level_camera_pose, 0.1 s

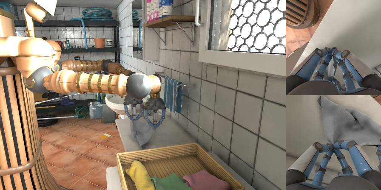R 72 512 1226, 1 100 0, 2 0 100, 8, tips 0 -12 179, 17 1 177, 1 16 177, -14 3 179. L -68 513 1343, 0 100 0, -14 0 99, 6, tips 0 5 179, 11 -3 179, -1 -21 178, -19 0 178. Base. Camera 611, 0 25 97, 100 1 0
R518628556501600500502500600008t500500500i500500500m500500500r500500500 L483628586500600500486500599006t500500500i500500500m500500500r500500500 B500500500

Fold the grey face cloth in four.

R518623558500600500509500600000t500512493i486500492m499486492r520497489 L485623590500600500493500600000t500487492i479503488m500515492r517501491
